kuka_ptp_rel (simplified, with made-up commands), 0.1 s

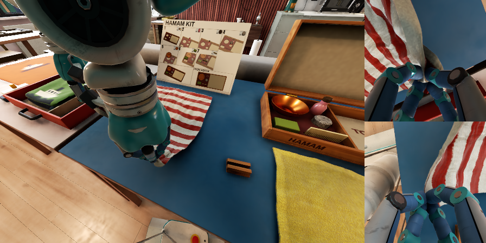R joints 95 2 -98 95 -93 63 -8, 269 88 107, 0 1 -100, 49 -87 -1, 0, tips 0 -4 122, 9 0 119, 0 6 125, -4 0 127. L joints 77 65 -94 115 -99 65 -116, 396 270 126, 1 0 -100, -100 6 -1, 0, tips 0 8 122, 11 0 123, 0 -4 125, -12 0 120. Torso joints 485. Base. Head 8 45. Camera 157 11 321, 70 10 -71, 14 -99 0

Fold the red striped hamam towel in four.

R: PTP_REL {A1 1.49, A2 1.25, A3 1.34, A4 1.27, A5 0.99, A6 0.96, A7 -0.67}
L: PTP_REL {A1 1.09, A2 3.37, A3 -0.13, A4 2.93, A5 0.43, A6 -0.15, A7 5.39}
